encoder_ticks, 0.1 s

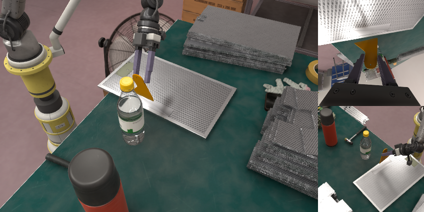R joints -54 27 23 79 -48 67 152, 407 280 948, 50 -48 -72, 86 39 33, 39. Camera 963 10 1515, -57 34 -75, 52 85 -1
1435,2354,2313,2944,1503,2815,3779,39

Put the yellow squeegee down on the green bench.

1513,2236,2323,3045,1615,2674,3658,30
